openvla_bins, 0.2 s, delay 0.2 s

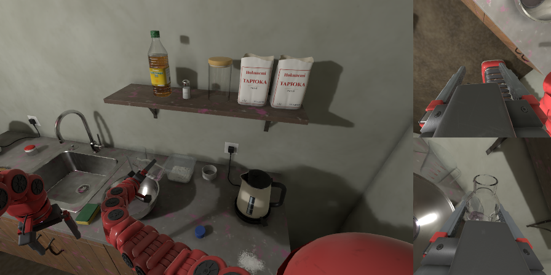R -263 134 865, 17 -35 92, 67 -64 -37, 69. L -443 318 576, 0 84 55, 85 -29 44, 80. Camera 841, 0 -84 -55

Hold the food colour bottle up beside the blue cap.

128 126 127 129 110 165 189 128 128 128 128 128 128 255
